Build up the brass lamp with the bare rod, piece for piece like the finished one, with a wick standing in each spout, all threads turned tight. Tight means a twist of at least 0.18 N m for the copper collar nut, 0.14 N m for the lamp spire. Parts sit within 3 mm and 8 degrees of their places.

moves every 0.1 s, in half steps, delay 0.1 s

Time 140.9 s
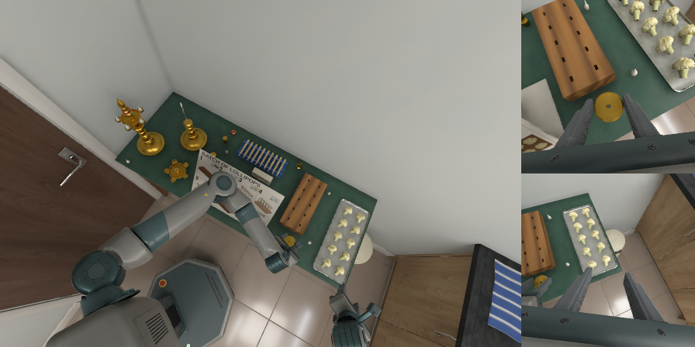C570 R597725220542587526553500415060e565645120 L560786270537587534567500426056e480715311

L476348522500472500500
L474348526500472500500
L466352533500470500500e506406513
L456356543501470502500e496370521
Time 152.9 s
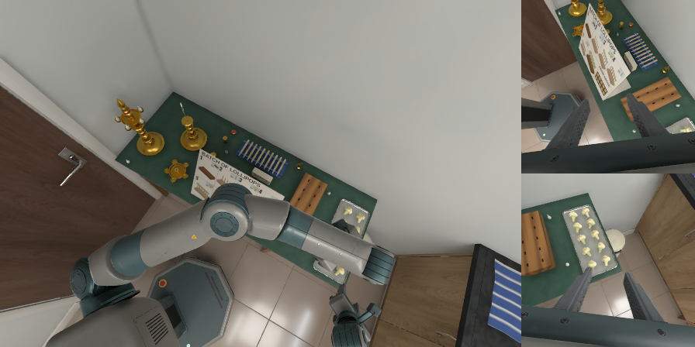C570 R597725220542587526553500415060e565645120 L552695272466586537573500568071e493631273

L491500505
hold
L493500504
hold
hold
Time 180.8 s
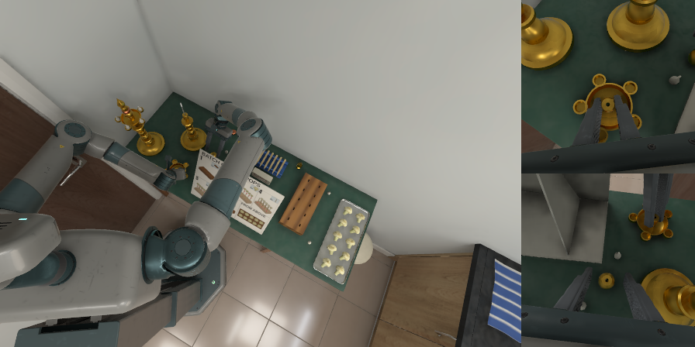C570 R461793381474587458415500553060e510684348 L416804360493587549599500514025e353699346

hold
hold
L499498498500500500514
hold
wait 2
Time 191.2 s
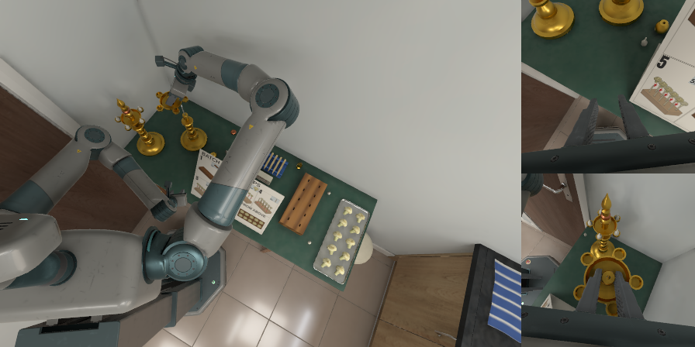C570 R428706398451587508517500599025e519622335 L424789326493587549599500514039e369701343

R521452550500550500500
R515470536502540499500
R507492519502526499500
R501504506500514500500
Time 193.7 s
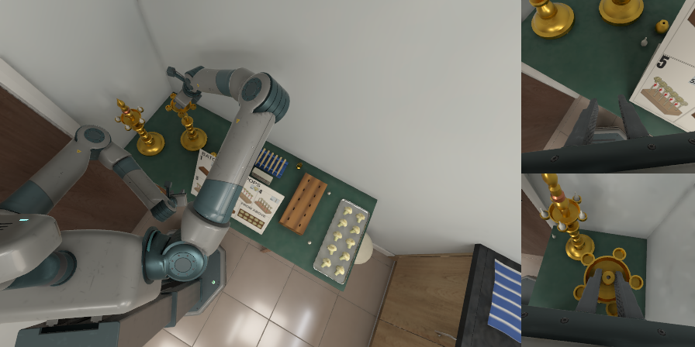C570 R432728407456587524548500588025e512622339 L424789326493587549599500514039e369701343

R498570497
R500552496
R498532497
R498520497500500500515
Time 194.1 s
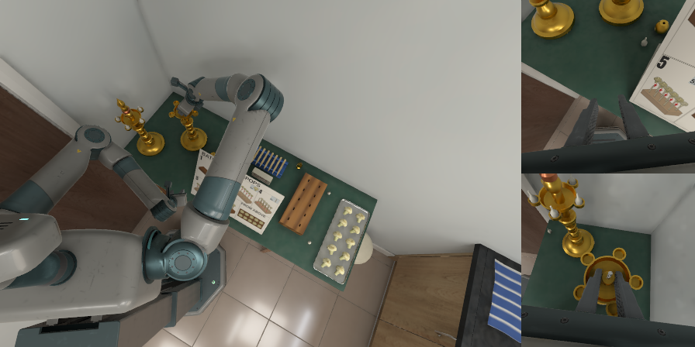C570 R432739407456587524548500588025e510628343 L424789326493587549599500514039e369701343

hold
hold
hold
hold
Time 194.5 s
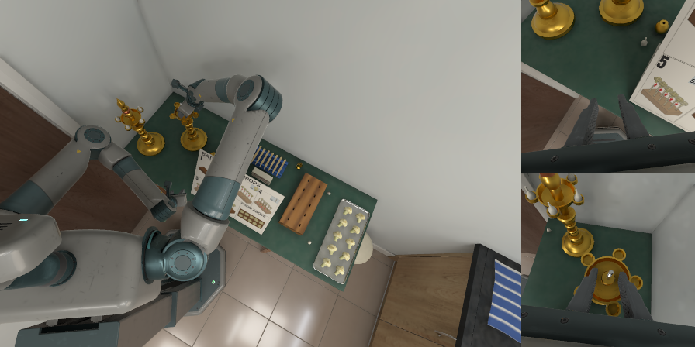C570 R432741407456586524548500588040e509630344 L424789326493587549599500514039e369701343

R498500497
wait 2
R501492494
R505484492
R511472491
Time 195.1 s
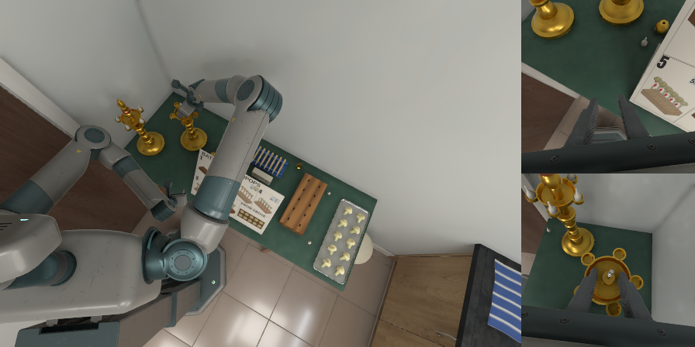C570 R432741407456587524548500588040e509630344 L424789326493587549599500514039e369701343

R518460487
R525444483e537480472
R533432477500498500521e551478464
R545430466500486500500e574498457
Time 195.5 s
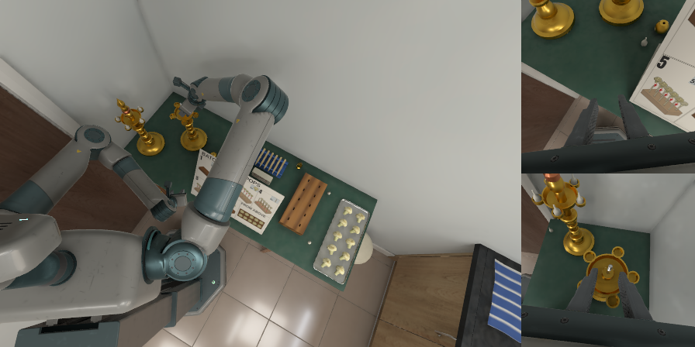C570 R435735406456586524548500588040e513627341 L424789326493587549599500514039e369701343

R557440455500472500500e594522451
R570478438500460500500e612564450
R580520425500454500500e622608451
R585554420500450500500e614628453
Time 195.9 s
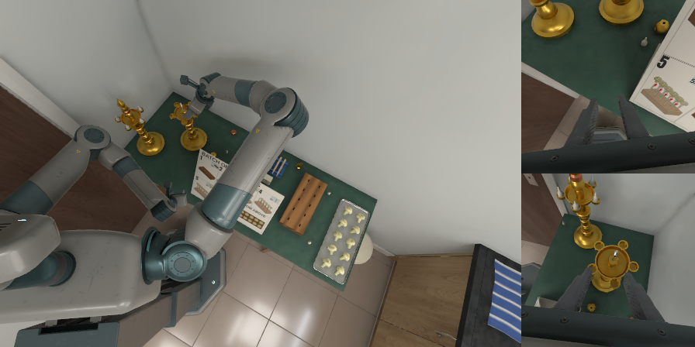C570 R444728399453587518535500594061e526627333 L424789325493587549599500514039e369701343

R581570422500448500500e591624461
R563588435500448500500e556604477
R544602449500448500500e523594500
R526616465500448500500
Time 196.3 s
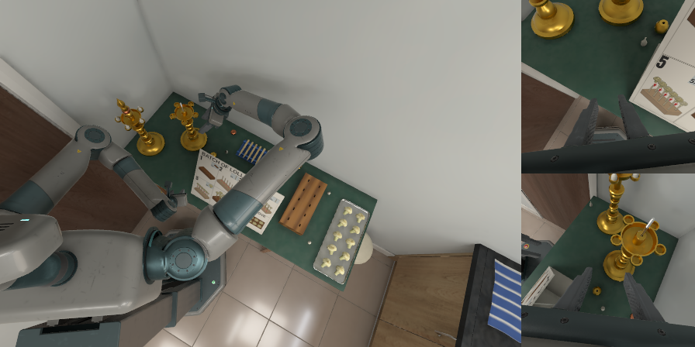C570 R457739388450587504508500600061e542645326 L425789326493587549599500514039e369701343

R516622476500448500500
R510628482500448500500
R507630484500448500500
R505634485500448500500
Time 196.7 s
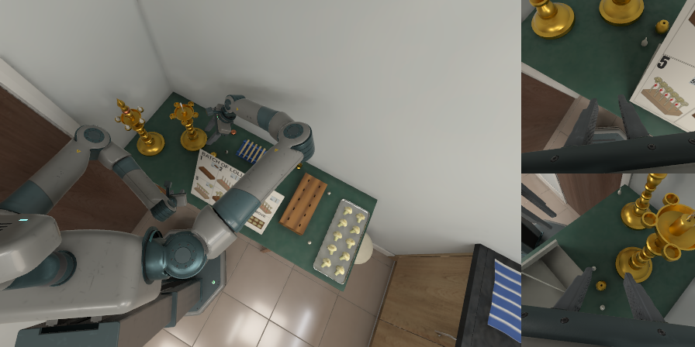C570 R460759384451586490480500598061e540659330 L424789326493587549599500514039e369701343

R503638486502448499500
R503638486502452499500
R503632489502458499500
R502608492502472499500
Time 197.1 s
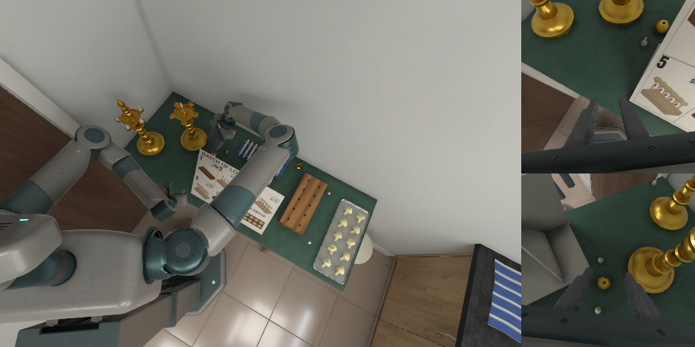C570 R461780383455586477454500589061e532674337 L424789326493587549599500514039e369701343

R499580494502484499500
R500544496
hold
R499506498
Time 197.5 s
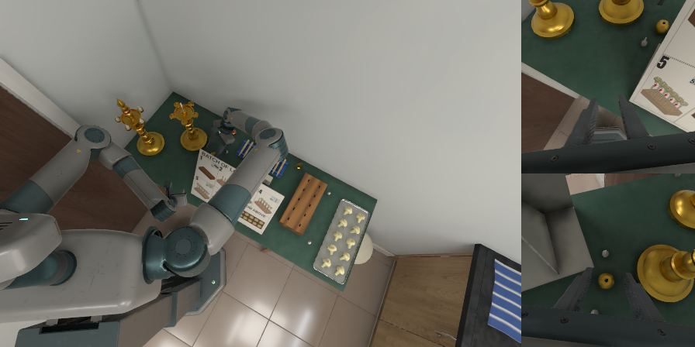C570 R461793382458586473446500584061e525685340 L424789326493587549599500514039e369701343

hold
hold
hold
R499508498
R499520498
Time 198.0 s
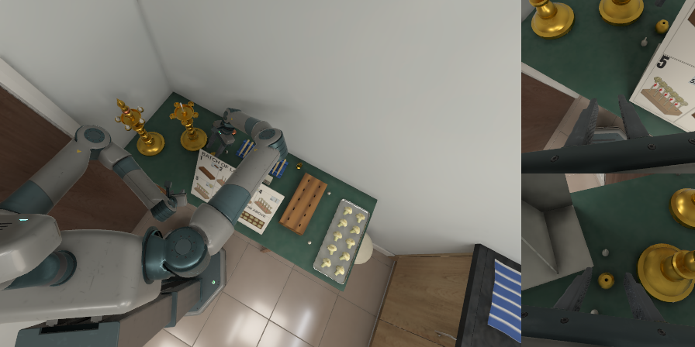C570 R461793382458587473446500584061e525686340 L424789326493587549599500514039e369701343

R499542498
R499558498
R499560498
R499550498
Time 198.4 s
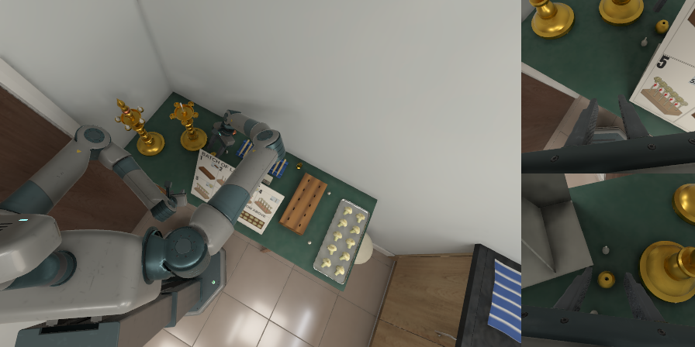C570 R461799382458587473446500584061e523689340 L424789326493587549599500514039e369701343

R498534497
R499520498
hold
hold
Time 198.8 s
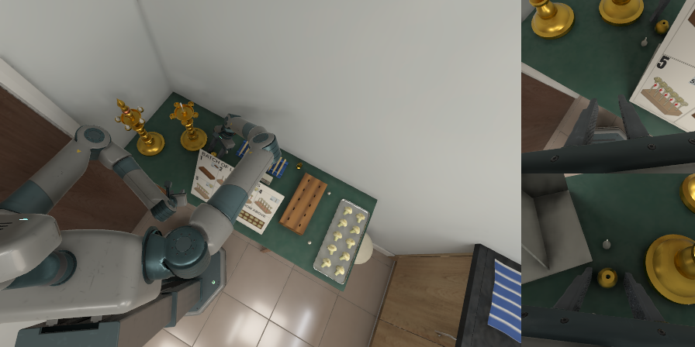C570 R461806382458587473446500584061e520695340 L424789326493587549599500514039e369701343

hold
R498498497500500500460
R498498497500500500460
R498498497500500500460
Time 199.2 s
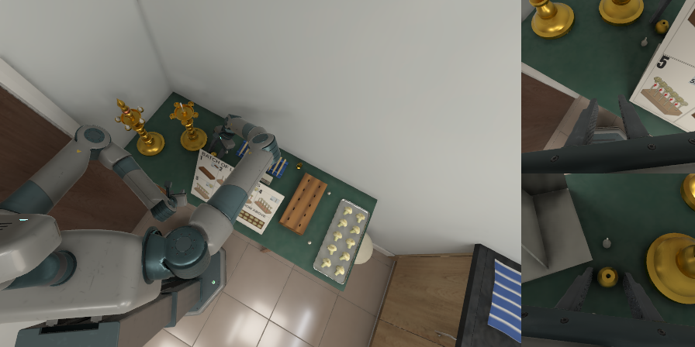C570 R461806382458587473446500584043e520695340 L424789326493587549599500514039e369701343

R499498498500500500490
R499498498500500500490
R499498498500500500490
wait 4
R498490497
R498480497
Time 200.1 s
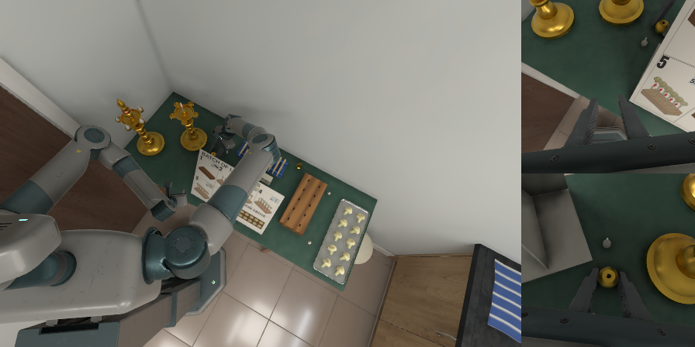C570 R461806382458586473446500584037e520695340 L424789326493587549599500514039e369701343

R498456497
R499432498e518452503
R497400499500502500500
R496376500500504500500
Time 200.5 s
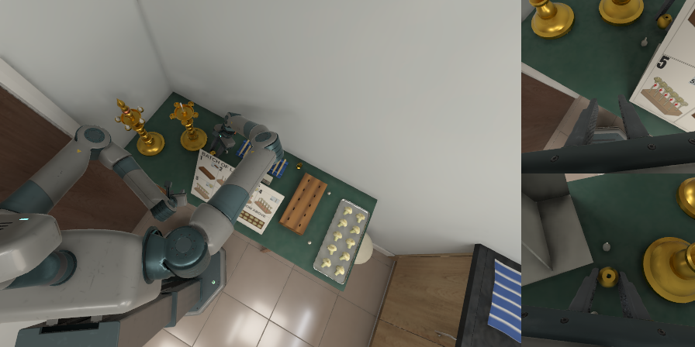C570 R461800382458587473446500584037e522692340 L424789326493587549599500514039e369701343

R496360500500508500500
R494352501500508500500
R494350501498510501500
R493348500498510501500
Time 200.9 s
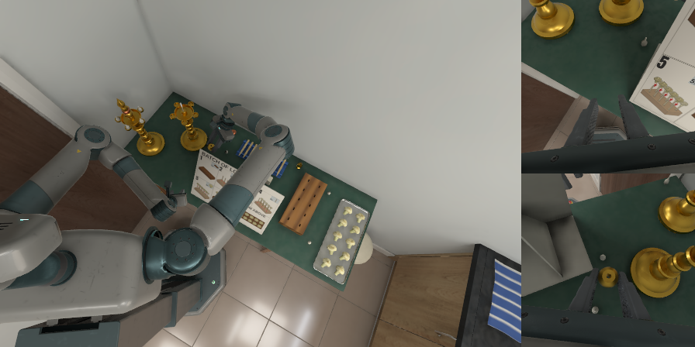C570 R461779383457587476449499586037e529678339 L424789326493587549599500514039e369701343

R493348500498510501500
R492346502498510501500e523416481
R489346505498510501500
R485346509500512500500
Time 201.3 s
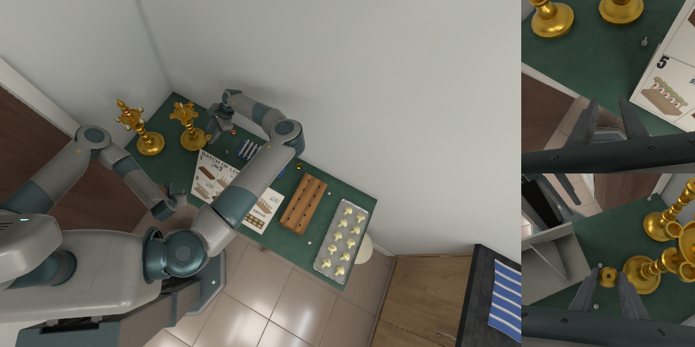C570 R460756383455587478454499589037e534664335 L424789326493587549599500514039e369701343

R476350515499512498500
R466356521499512498500
R446374538500512500500
R426392555500510500500
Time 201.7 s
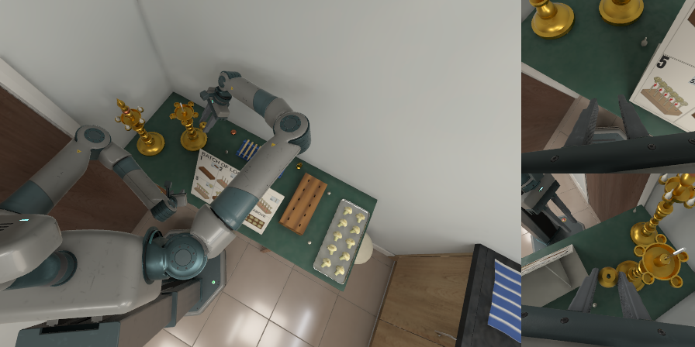C570 R456733386454587480460500592037e536652333 L424789326493587549599500514039e369701343

R407412571500510500500
R398426579500510500500
R397436580500510500500
R404446573501510502500
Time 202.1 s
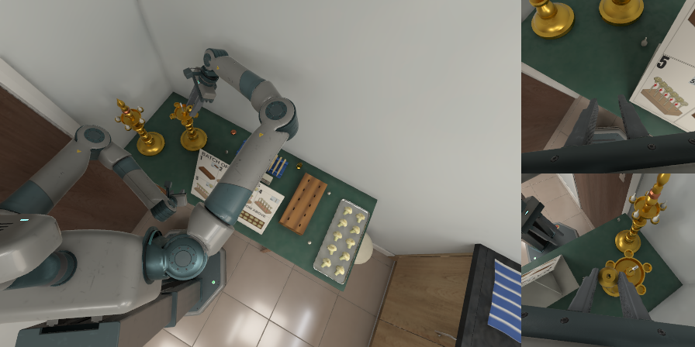C570 R443720397454587482465500594037e525645340 L424789326493587549599500514039e369701343

R426470552
R457496529e450502526
R481510512e473504514
Re486504508
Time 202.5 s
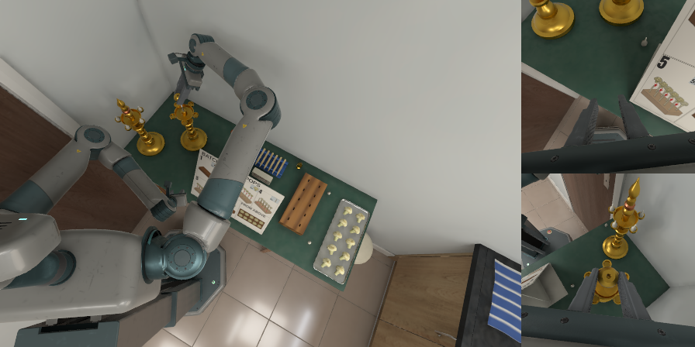C570 R432716406452587484468500595037e513643346 L424789326493587549599500514039e369701343

hold
R496498498
hold
hold
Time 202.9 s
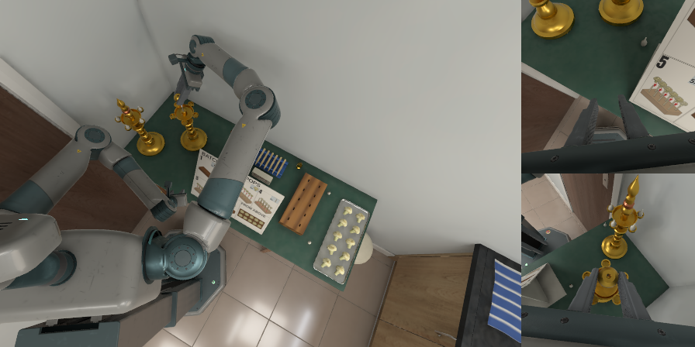C570 R432717406452586484469500595037e512643347 L425789326493587549599500514039e369701343

hold
hold
R499504498
R499512498
R499526498
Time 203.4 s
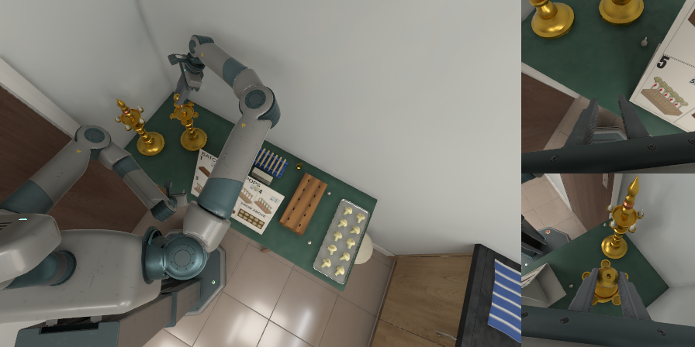C570 R432717406452586485469500595037e512643347 L424789326493587549599500514039e369701343

R499534498
R501542497
R500548496
R498554497
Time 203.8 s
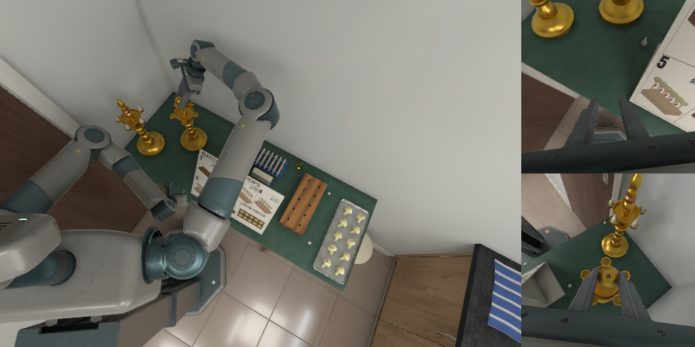C570 R432723406452586484469500595037e511646347 L424789326493587549599500514039e369701343

R498560497
R498556497
R499546498
R498532497
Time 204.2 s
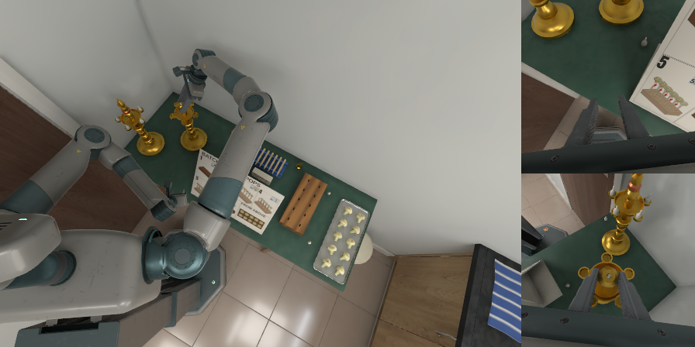C570 R432732406452586484469500595037e511651348 L424789326493587549599500514039e369701343

R498520497500500500515
hold
hold
hold
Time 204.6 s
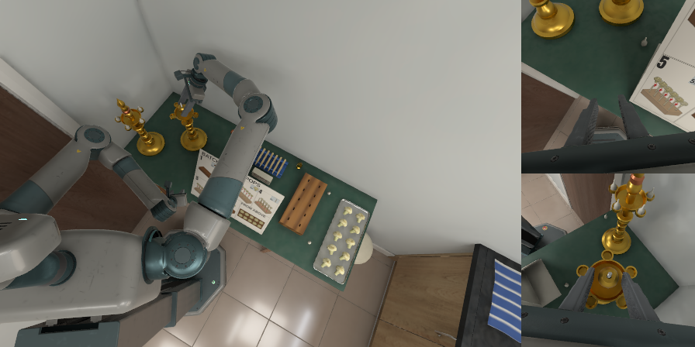C570 R432736406452586484469500595052e511654349 L424789326493587549599500514039e369701343

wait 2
R501490497
R501480497
R503466498
R504456500
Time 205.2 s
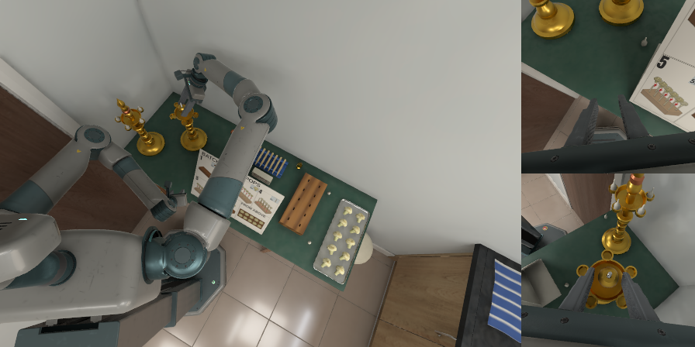C570 R432735406452586484469500595052e511653349 L424789326493587549599500514039e369701343

R507446500
R508438502
R511422503
R516408499
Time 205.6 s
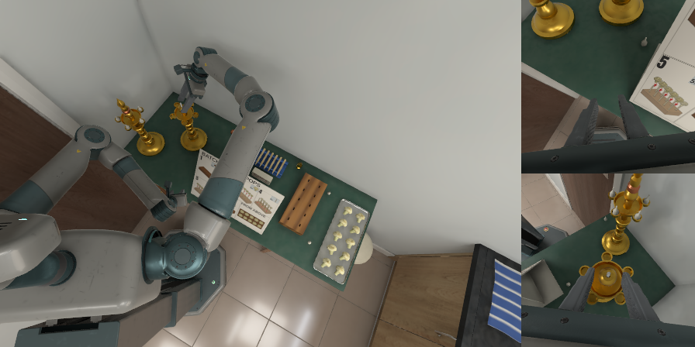C570 R434728407452586484469500595052e512650348 L424789326493587549599500514039e369701343

R526402493502496499500
R539414483501492497500
R553464465499488498500
R566516447499486498500
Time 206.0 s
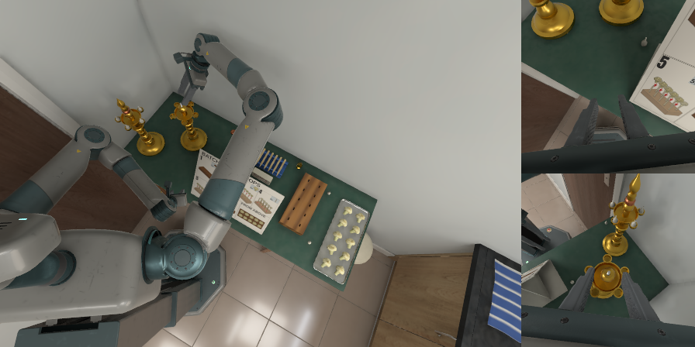C570 R437714407453587484467499595052e514643345 L424789326493587549599500514039e369701343

R576560430498484501500
R585576420500484500500
R591580411500482500500
R594580409500482500500e579536449
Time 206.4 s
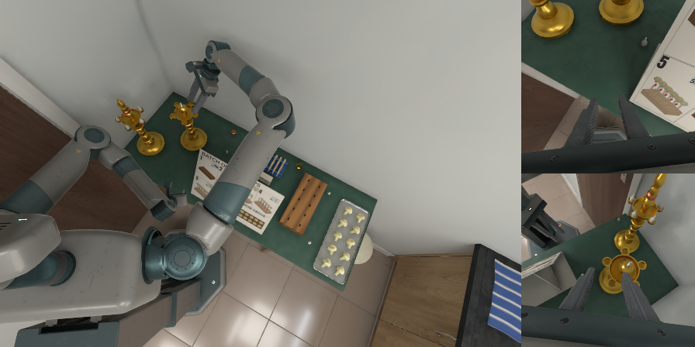C570 R449719398454587480460500592052e525646340 L424789326493587549599500514039e369701343

R595580406500480500500
R595580406500480500500
R594586409500480500500
R590592414499480498500
